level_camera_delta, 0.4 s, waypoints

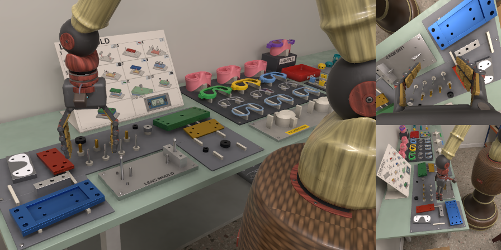R -221 473 773, 1 100 1, -98 1 -17, 98. Base. Camera 573, 2 46 89, 100 -4 0

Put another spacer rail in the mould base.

R409536456499442500500 B500500500
